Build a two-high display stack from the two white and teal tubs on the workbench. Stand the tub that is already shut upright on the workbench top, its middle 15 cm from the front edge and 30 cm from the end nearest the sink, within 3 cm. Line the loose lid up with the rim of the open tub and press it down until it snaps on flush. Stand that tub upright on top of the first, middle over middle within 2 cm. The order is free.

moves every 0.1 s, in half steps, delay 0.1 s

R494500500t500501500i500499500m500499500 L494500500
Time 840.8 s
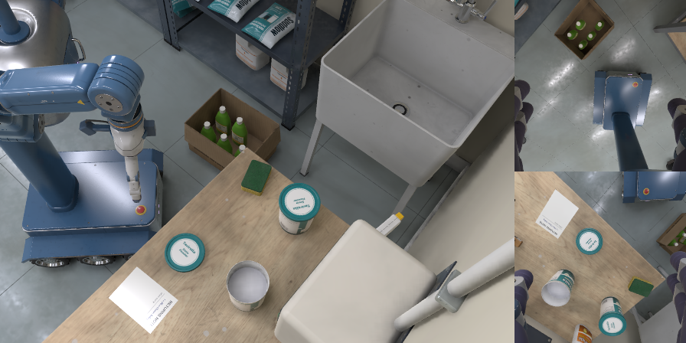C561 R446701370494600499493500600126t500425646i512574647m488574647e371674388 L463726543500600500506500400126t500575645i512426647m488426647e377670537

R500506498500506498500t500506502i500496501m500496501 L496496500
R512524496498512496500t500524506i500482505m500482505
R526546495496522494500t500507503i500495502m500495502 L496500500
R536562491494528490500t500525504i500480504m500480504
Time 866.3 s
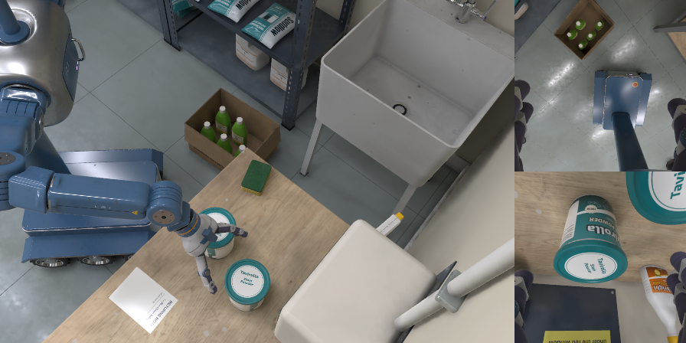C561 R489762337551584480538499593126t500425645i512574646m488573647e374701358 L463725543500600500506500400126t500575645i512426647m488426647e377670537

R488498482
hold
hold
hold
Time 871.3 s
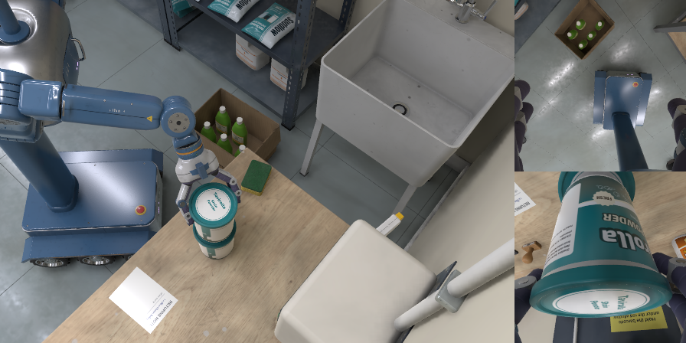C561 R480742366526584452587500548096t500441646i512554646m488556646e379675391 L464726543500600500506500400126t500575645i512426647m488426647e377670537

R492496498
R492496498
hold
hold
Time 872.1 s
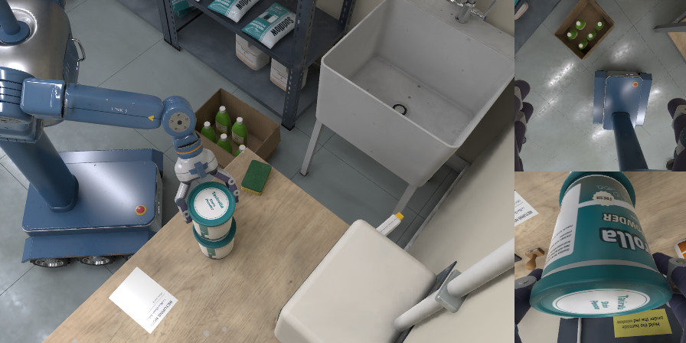C561 R479746366526584452588500548096t500441646i512554646m488556646e380676390 L464725543500600500506500400126t500575645i512426647m488426647e377670537

hold
hold
hold
hold
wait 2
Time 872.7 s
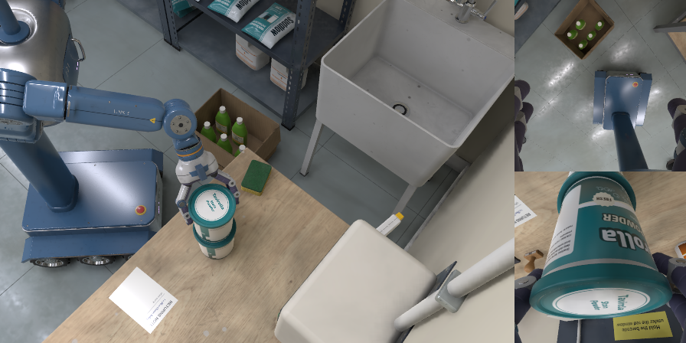C561 R479747366526584452588499548096t500441646i512554646m488556646e380676390 L464725543500600500506500400126t500575645i512426647m488426647e377670537

R490496498
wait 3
R492498498t500506501i500493501m500494501
Rt500501500i500500501m500500501
Rt500498500i500502500m500502500
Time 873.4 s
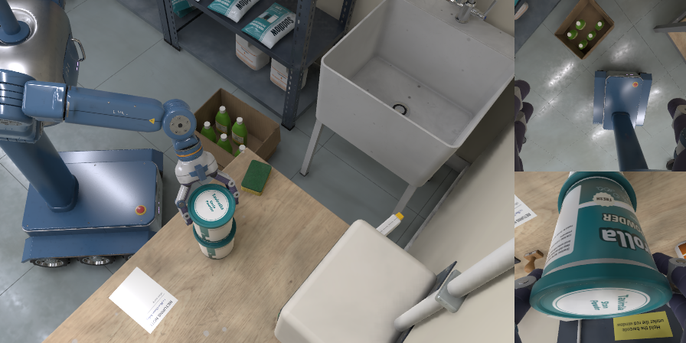C561 R479747366527584452588499548097t500441646i512554647m488556646e380676390 L463725543500600500506500400126t500575645i512426647m488426647e377670537

Rt500496500i500504500m500504500
Rt500490500i500512500m500510500
Rt500487500i500516500m500515500
Rt500488499i500512500m500511500
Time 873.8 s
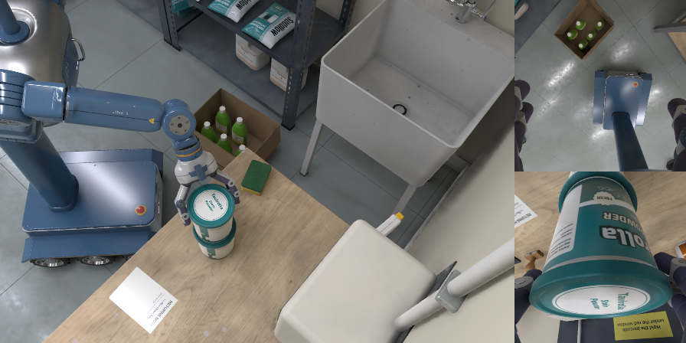C561 R479747366527584452588499548113t500433645i512563647m488564646e380676390 L463725543500600500506500400126t500575645i512426647m488426647e377670537

Rt500496500m500504500
Rt500502500m500499500
Ri500499500
R490486502504500502500m500499500
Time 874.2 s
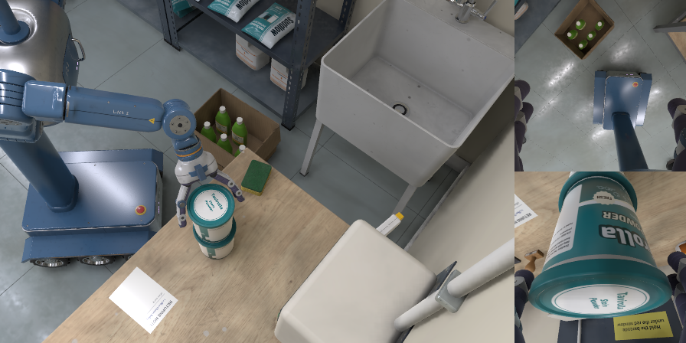C561 R479747366526584452588500548126t500428645i512571647m488571646e380676390 L463725543500600500506500400126t500575645i512426647m488426647e377670537

R488464508510500506500
R486442514518500510500
R484426520524500512500
R482420522528502515500
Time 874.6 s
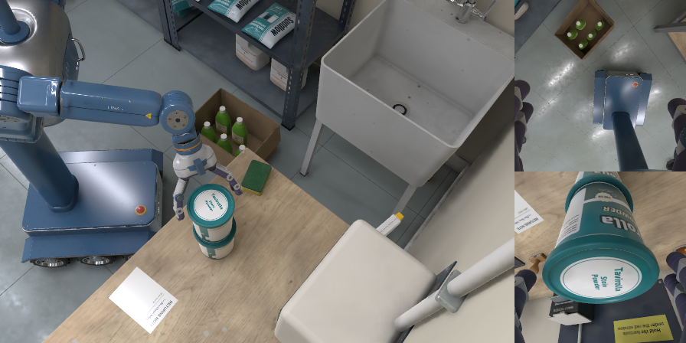C561 R477737369521590462588500548125t500428645i512570647m488571646e379674392 L463725543500600500506500400126t500575645i512426647m488426647e377670537

R482420522528502515500
R484428520524500512500
R486442516520498510500
R488466510512500506500
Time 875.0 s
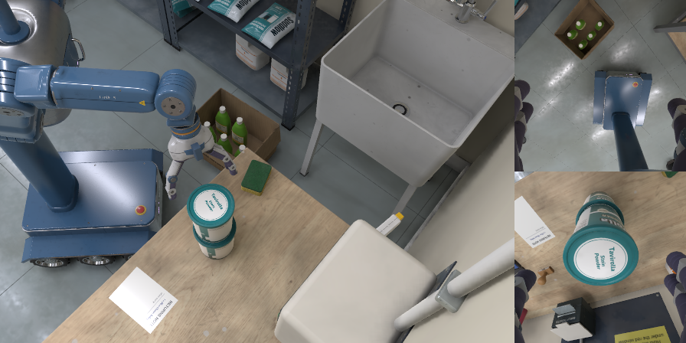C561 R475723374512597478588500548125t500428645i512570647m488571646e382674395 L463725543500600500506500400126t500575645i512426647m488426647e377670537

R490484502
R492496500502502502500
hold
R494500498500500500500
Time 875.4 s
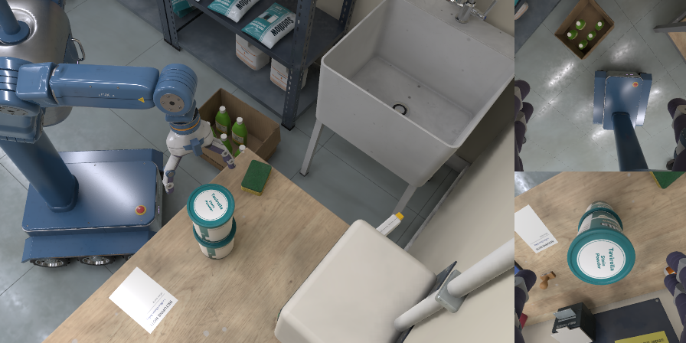C561 R474721374510598481588500548125t500428645i512570647m488571646e383675395 L463725543500600500506500400126t500575645i512426647m488426647e377670537

R494500498
hold
hold
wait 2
R496500498
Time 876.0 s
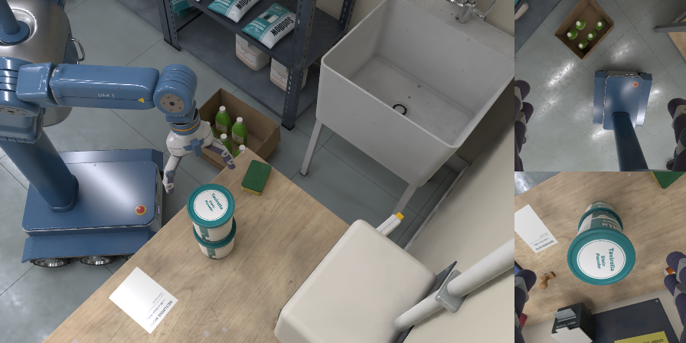C561 R474721374511597480588500548125t500428645i512570647m488571646e383675395 L463725543500600500506500400126t500575645i512426647m488426647e377670537

hold
hold
hold
hold
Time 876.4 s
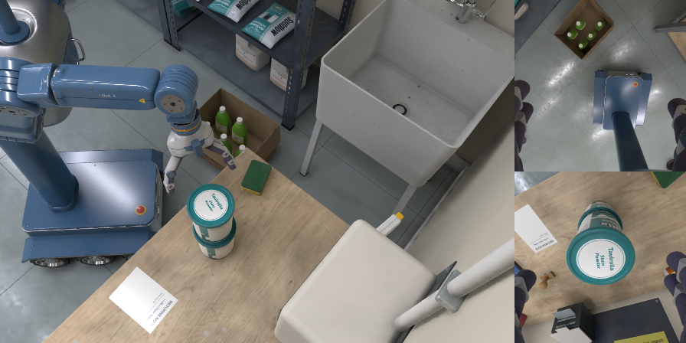C561 R474721374511597480588500548125t500428645i512570647m488571646e383675395 L463725543500600500506500400126t500575645i512426647m488426647e377670537

hold
hold
hold
hold
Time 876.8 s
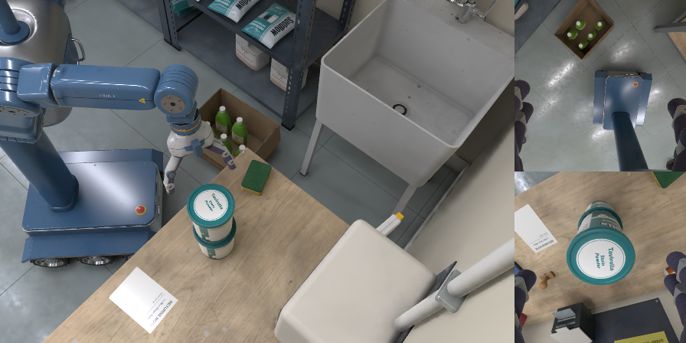C561 R474721374511597480588500548125t500428645i512570647m488571646e383675395 L463725543500600500506500400126t500575645i512426647m488426647e377670537

hold
hold
hold
hold
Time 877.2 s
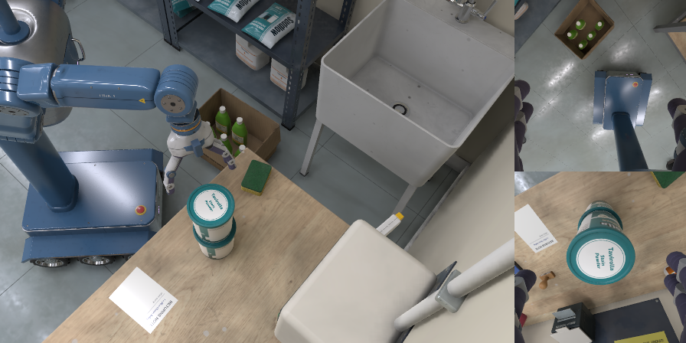C561 R474721374511597480588500548125t500428645i512570647m488571646e383675395 L463725543500600500506500400126t500575645i512426647m488426647e377670537

done
